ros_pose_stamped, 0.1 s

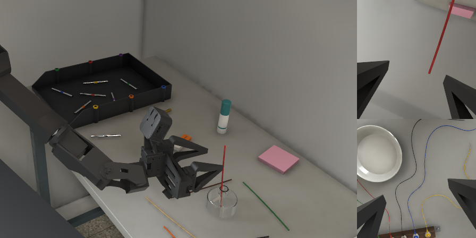R 314 -725 209, -4 4 -100, 8 100 4, 66. L 418 -121 161, 92 -39 -7, 38 92 -9, 58. Camera -118 -470 665, 65 52 -55, 67 -73 9
right_pose: {position: {x: 0.3143, y: -0.7252, z: 0.2094}, orientation: {x: -0.041, y: -0.999, z: -0.020, w: 0.019}}
right_gripper: {position: 0.0660}
left_pose: {position: {x: 0.4181, y: -0.1211, z: 0.1610}, orientation: {x: 0.114, y: 0.723, z: -0.165, w: 0.661}}
left_gripper: {position: 0.0580}

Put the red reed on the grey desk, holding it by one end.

right_pose: {position: {x: 0.3144, y: -0.7251, z: 0.2094}, orientation: {x: -0.041, y: -0.999, z: -0.021, w: 0.019}}
left_pose: {position: {x: 0.4328, y: -0.1213, z: 0.1590}, orientation: {x: 0.119, y: 0.724, z: -0.156, w: 0.661}}
left_gripper: {position: 0.0429}
